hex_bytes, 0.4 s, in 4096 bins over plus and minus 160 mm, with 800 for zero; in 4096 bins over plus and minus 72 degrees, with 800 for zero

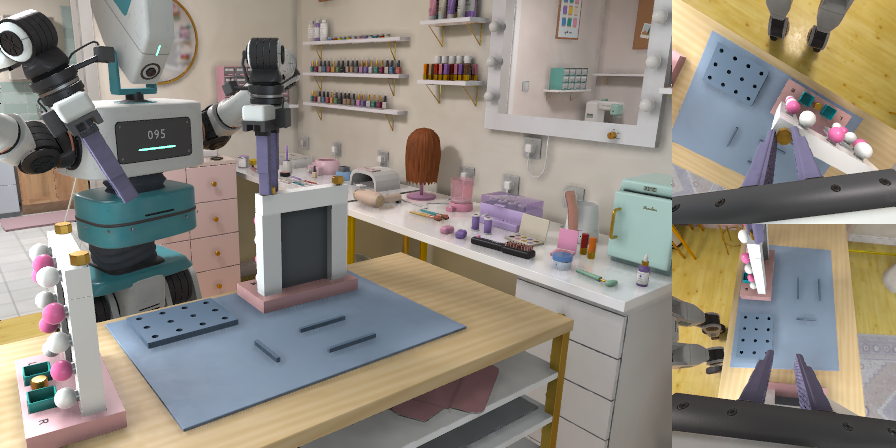R -338 196 907, 38 90 21, 50 0 -87, 33. L -135 239 1145, 0 100 0, 29 0 96, 23. Base. Camera 503, 0 27 96, 100 -1 0

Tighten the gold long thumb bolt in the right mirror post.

800800800800800800BD48008008007FF801CF5FF4800800800
